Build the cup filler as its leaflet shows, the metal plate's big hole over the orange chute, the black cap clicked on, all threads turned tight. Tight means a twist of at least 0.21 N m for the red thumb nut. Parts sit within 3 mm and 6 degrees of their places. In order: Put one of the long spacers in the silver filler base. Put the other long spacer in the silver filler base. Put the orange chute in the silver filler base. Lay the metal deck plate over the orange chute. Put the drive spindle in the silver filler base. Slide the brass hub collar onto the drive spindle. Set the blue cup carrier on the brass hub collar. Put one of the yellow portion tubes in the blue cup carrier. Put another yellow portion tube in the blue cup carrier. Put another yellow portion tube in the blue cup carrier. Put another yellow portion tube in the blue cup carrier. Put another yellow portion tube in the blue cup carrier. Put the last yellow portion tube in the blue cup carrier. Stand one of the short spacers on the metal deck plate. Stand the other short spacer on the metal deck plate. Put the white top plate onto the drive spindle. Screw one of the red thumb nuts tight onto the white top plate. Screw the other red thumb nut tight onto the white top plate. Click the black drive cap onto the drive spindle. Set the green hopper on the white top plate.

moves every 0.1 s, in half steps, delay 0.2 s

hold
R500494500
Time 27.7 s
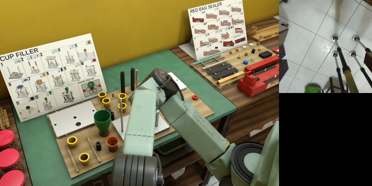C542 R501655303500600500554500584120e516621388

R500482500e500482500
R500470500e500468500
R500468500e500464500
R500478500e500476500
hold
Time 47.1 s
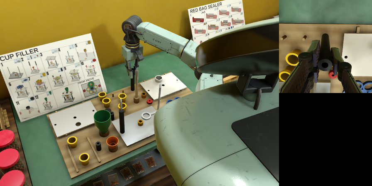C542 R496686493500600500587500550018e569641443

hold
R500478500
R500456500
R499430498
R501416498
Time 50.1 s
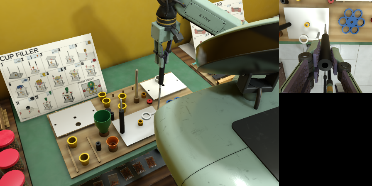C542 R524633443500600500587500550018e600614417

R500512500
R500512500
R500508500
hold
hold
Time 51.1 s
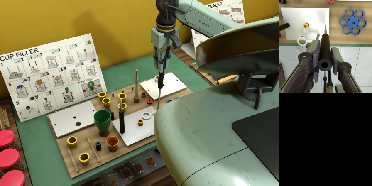C542 R524639443500600500587500550018e602617418

R500586500e521538500
R499586498e519526495
R500590500e521512486
R500586500e518512489
R500582500e512522499
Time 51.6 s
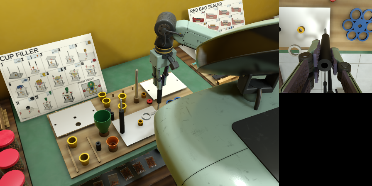C542 R524662443500600500587500550017e607627419

R498570501
R498552501
R500526500
hold
hold
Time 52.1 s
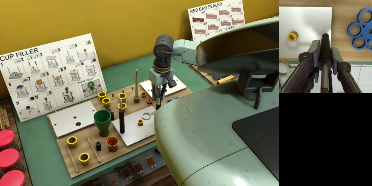C542 R525682443500600500587500550017e610633418

hold
R498498501500500500515
hold
hold
hold
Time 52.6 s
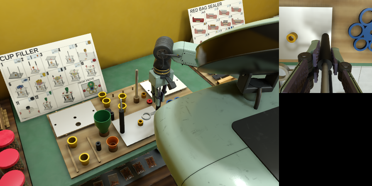C542 R524683443500600500587500550019e611633418

hold
hold
R500490500
R500470500
R500446500
R500426500
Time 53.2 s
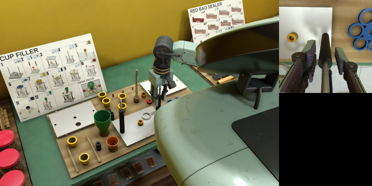C542 R524681443500600500587500550032e610633418

R500410500
R500400500e483450490
R494398493
R481410483
R460436468500496500532
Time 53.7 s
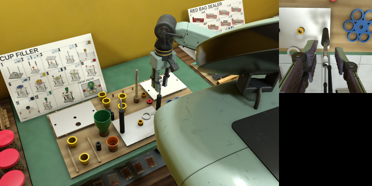C542 R524662443500600500587500550032e608624417

R438464449500490500500
R423488434500488500500e449464516
R420508431500486500500e444472522
R418520429500484500500e436500545
R419530431500484500500e429508551
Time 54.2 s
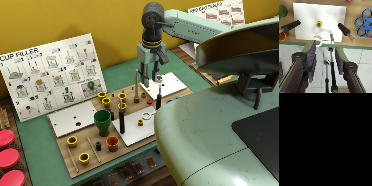C542 R511648431500600500583500555032e598613419

R422536435498484501500e423518553
R423540432498482501500e417522552
R426546436499482502500e415522546
R429556439501482502500e410536548
R438568449501484502500e418542542
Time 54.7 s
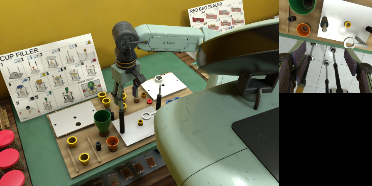C542 R490656413501600500574499568064e579615430

R451582460498484501500e438538530
R470592473498486501500
R486600487499488502500
R498588499501492502500
R502572501
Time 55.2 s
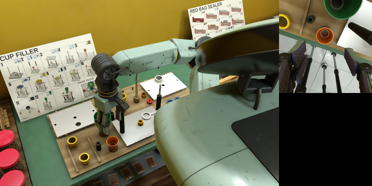C542 R478676402501600500564499577064e559623439

R502546499
hold
hold
R501500502
hold
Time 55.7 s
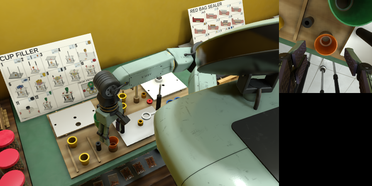C542 R478690402500600500562500579064e558630442

R500508500
R501518502
R499528502
R499530502
R500530500
